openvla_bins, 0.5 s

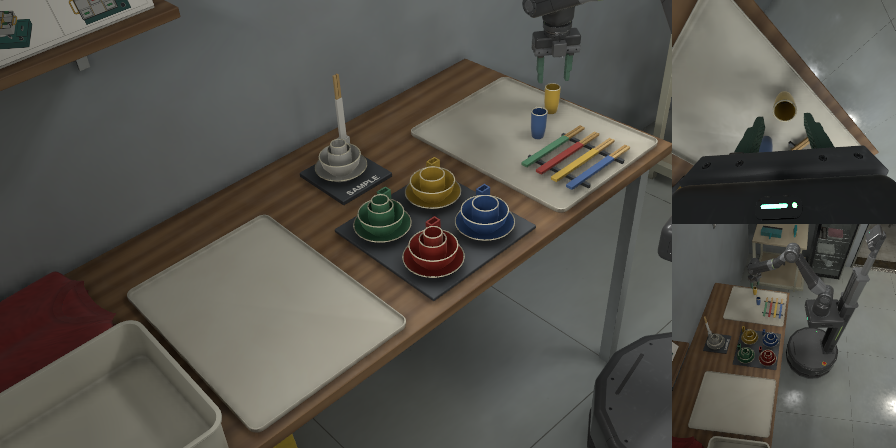R 560 -380 2017, 11 77 63, 99 -9 -6, 56. Base. Camera 1155, -11 -77 -63

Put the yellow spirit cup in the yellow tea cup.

129 126 130 128 128 128 130 128 128 128
